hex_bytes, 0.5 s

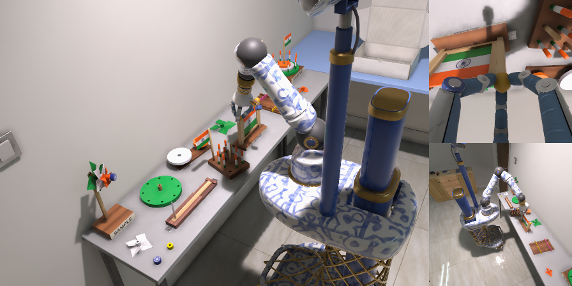R 11 940 1467, -19 97 18, -96 -14 -25, 17, tips 0 -15 144, 15 11 145, -13 9 144. Base. Camera 1106, -6 59 81, 99 11 0

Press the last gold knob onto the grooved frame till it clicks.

7DC816763800800800E60800800800800800800800800800800800800
